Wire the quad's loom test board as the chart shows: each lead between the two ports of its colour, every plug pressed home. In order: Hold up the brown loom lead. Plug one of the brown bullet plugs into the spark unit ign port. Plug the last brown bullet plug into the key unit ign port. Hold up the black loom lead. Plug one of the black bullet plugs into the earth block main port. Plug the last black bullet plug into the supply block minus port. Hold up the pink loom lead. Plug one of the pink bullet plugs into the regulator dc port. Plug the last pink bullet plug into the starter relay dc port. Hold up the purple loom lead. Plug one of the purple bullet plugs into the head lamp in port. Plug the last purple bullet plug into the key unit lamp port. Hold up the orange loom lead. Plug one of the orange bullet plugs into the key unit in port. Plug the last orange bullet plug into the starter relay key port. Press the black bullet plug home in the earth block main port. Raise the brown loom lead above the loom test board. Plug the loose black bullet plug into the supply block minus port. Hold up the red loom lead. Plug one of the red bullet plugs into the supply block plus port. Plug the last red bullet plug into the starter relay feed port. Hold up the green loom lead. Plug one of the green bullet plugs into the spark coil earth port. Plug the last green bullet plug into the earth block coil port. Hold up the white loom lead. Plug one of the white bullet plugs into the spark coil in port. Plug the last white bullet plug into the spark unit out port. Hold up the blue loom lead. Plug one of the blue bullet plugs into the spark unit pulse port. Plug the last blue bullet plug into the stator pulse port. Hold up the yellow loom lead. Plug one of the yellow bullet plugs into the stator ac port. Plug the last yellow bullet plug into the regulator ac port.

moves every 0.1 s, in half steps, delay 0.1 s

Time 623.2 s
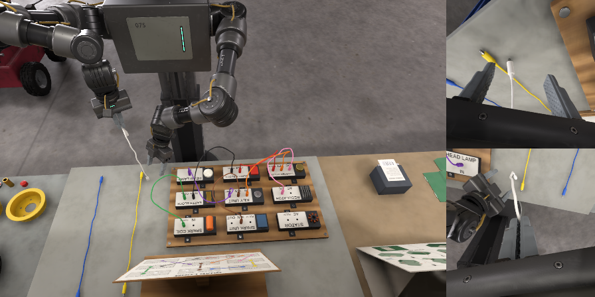C552 R411674410500600500412500453002e354581411 L427743411472590468575500434070e496649408

hold
hold
hold
hold
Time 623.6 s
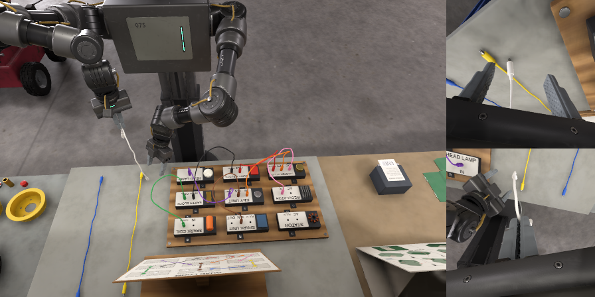C552 R411674410500600500412500453002e354581411 L426743411472590468575500434070e496649408

hold
hold
hold
hold
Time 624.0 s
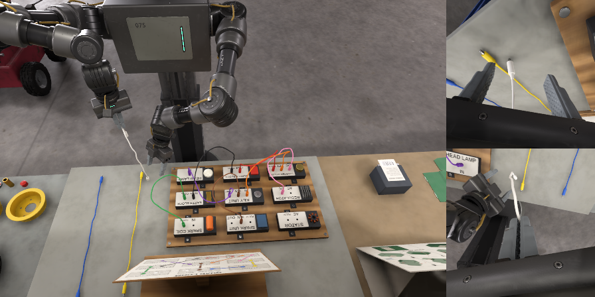C552 R411674410500600500412500453002e354581411 L426743411472590468575500434070e496649408

hold
hold
hold
hold
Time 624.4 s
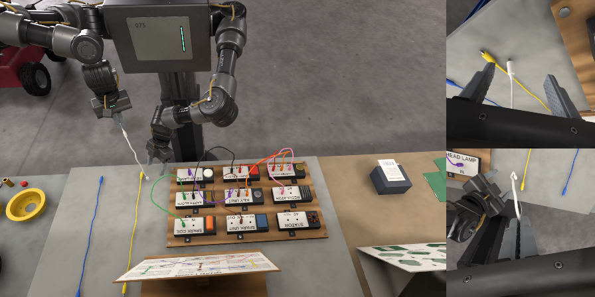C552 R411674410500600500412500453002e354581411 L426743411472590468575500434070e496649408

hold
hold
hold
hold
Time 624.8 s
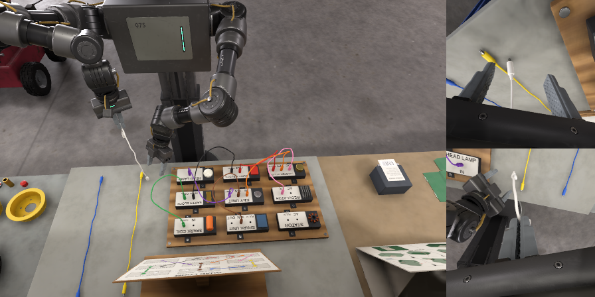C552 R411674410500600500412500453002e354581411 L426743411472590468575500434070e496649408

hold
L498502500502500498474
L488518497
L475534494504500496500
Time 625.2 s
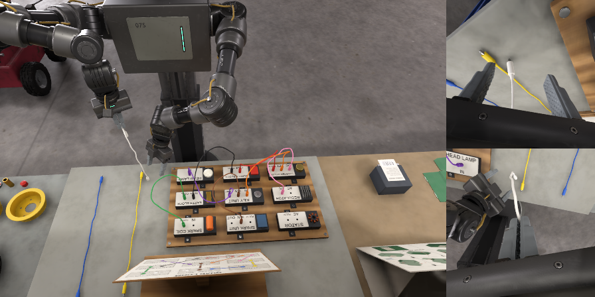C552 R411674410500600500412500453002e354581411 L426744411472591469575500434061e495650408

L467542489504500496500e473538517
L462538482504500498500e478542518
L468530477e479532516
L476518476502500498460e481516510
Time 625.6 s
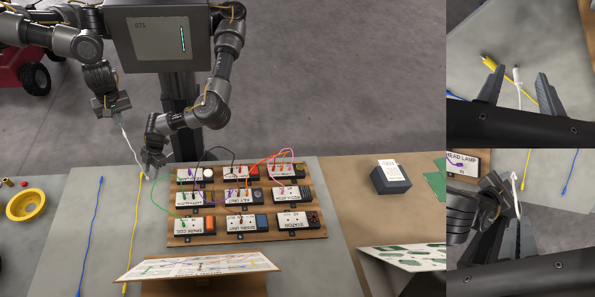C552 R411674410500600500412500453002e354581411 L419753407475592471575500434044e490658412

L487506485500500500460e486506505
L495502494500500500470
hold
hold
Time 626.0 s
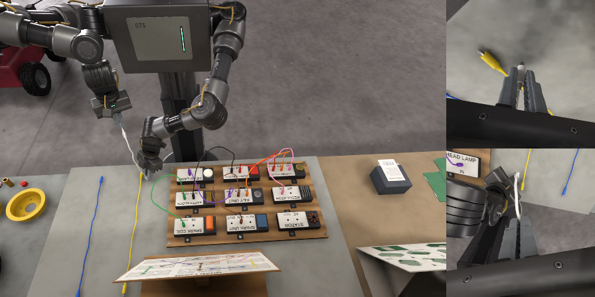C552 R411674410500600500412500453002e354581411 L417753405475593472575500434010e488658412

hold
L502496500
L509480493
L516456482
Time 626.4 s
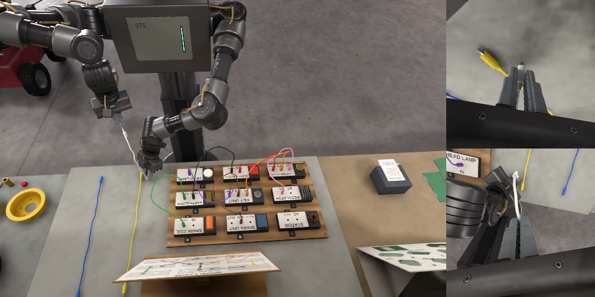C552 R411674410500600500412500453002e354581411 L417752405475593471575500433010e489657412

L529424469
L540398458e545420470
L548382451e553402469
L549374449e556398475
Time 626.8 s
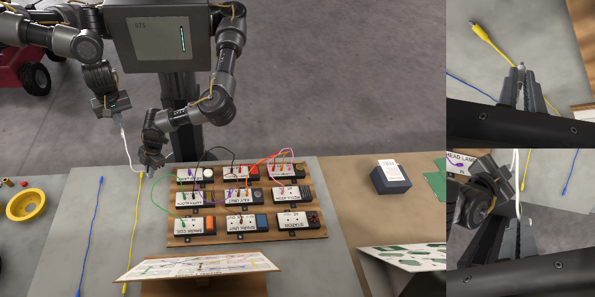C552 R411674410500600500412500453002e354581411 L425733397475592471575500434010e498642406

L551372449e557396482
R502500498500502500500 L551372449
R509502487502514498500 L553374445500502500500
R519506470503530494500 L558382438500508500500
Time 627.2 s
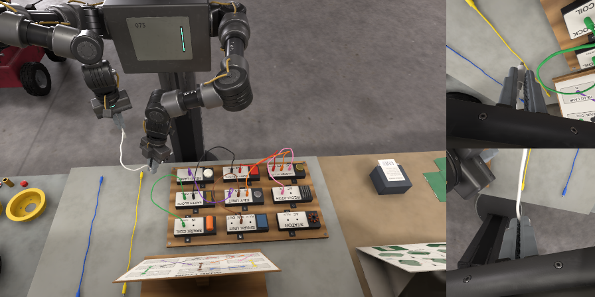C552 R411674409501600500410501456002e354582411 L435707386474592471574500433010e511622404

R533512447505552489500e505522487 L569406423500518502500
R543516428509570487500 L580430408500530504500
R552518415511580485500 L587462397501540508500e592480519
R555518408515586485500 L592482391499548510500
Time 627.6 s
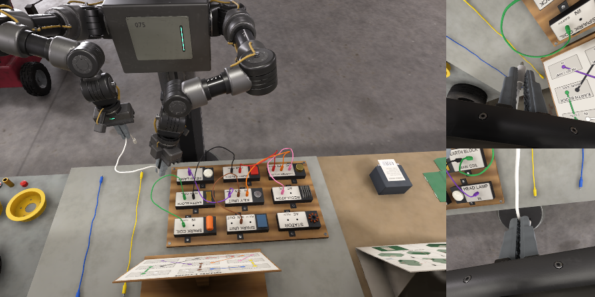C552 R420677396510599504400510500002e356589407 L451691369467592477560502420010e529613407

R557518406517588486500 L592496391495550511500
R555518408521588486500 L588502395493550513500
R556520410523588488500 L583528402491548513500
R554518410525586488500 L574558412491544513500
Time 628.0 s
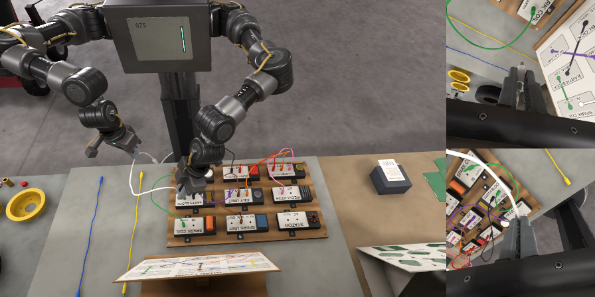C552 R431681377523597509421513560002e363600402 L469693347453588489528503404010e534616408

R552516415527580489500 L547598445491528509500
R547516421525572492500 L520626480494514505500
R539512442522556494500 L499640508
R527506463514538497500 L490632521
